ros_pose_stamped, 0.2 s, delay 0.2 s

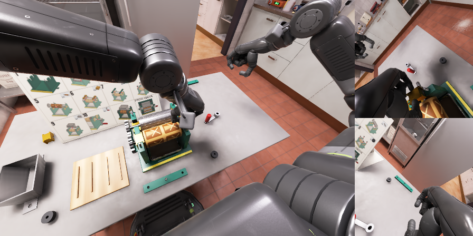R 431 -435 1010, 0 0 -100, 99 16 0, 18, tips 17 24 107, 17 69 108, 6 44 74, -10 40 66, -21 39 59. L 334 -166 950, 13 14 -98, 0 99 14, 11, tips 17 -28 107, 18 -64 108, 6 -45 63, -10 -43 56, -22 -42 51. Base. Camera 140 -36 1265, 53 -29 -80, -40 -91 6
right_pose: {position: {x: 0.4308, y: -0.4354, z: 1.0102}, orientation: {x: -0.647, y: -0.763, z: 0.001, w: 0.002}}
right_gripper: {position: 0.0177}
right_thumb: {thumb_x: 0.0167, thumb_y: 0.0240, thumb_z: 0.1066}
right_index: {index_x: 0.0169, index_y: 0.0695, index_z: 0.1081}
right_middle: {middle_x: 0.0065, middle_y: 0.0440, middle_z: 0.0736}
right_ring: {ring_x: -0.0098, ring_y: 0.0403, ring_z: 0.0660}
right_little: {little_x: -0.0210, little_y: 0.0388, little_z: 0.0594}
left_pose: {position: {x: 0.3338, y: -0.1656, z: 0.9496}, orientation: {x: 0.006, y: 0.995, z: 0.070, w: 0.065}}
left_gripper: {position: 0.0112}
left_thumb: {thumb_x: 0.0170, thumb_y: -0.0284, thumb_z: 0.1068}
left_index: {index_x: 0.0177, index_y: -0.0639, index_z: 0.1083}
left_middle: {middle_x: 0.0064, middle_y: -0.0452, middle_z: 0.0629}
left_ring: {ring_x: -0.0099, ring_y: -0.0430, ring_z: 0.0557}
left_little: {little_x: -0.0217, little_y: -0.0416, little_z: 0.0512}
base: {forward: 0.0000, left: 0.0000, turn_left: 0.000}

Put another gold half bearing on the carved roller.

right_pose: {position: {x: 0.4309, y: -0.4353, z: 1.0102}, orientation: {x: -0.647, y: -0.763, z: 0.001, w: 0.002}}
right_gripper: {position: 0.0181}
right_thumb: {thumb_x: 0.0162, thumb_y: 0.0231, thumb_z: 0.1068}
right_index: {index_x: 0.0168, index_y: 0.0694, index_z: 0.1081}
right_middle: {middle_x: 0.0065, middle_y: 0.0438, middle_z: 0.0732}
right_ring: {ring_x: -0.0099, ring_y: 0.0403, ring_z: 0.0661}
right_little: {little_x: -0.0207, little_y: 0.0388, little_z: 0.0594}
left_pose: {position: {x: 0.3349, y: -0.1673, z: 0.9461}, orientation: {x: 0.000, y: 0.996, z: 0.067, w: 0.057}}
left_gripper: {position: 0.0000}
left_thumb: {thumb_x: 0.0166, thumb_y: -0.0344, thumb_z: 0.1037}
left_index: {index_x: 0.0195, index_y: -0.0540, index_z: 0.1033}
left_middle: {middle_x: 0.0064, middle_y: -0.0444, middle_z: 0.0626}
left_ring: {ring_x: -0.0100, ring_y: -0.0429, ring_z: 0.0557}
left_little: {little_x: -0.0210, little_y: -0.0408, little_z: 0.0520}
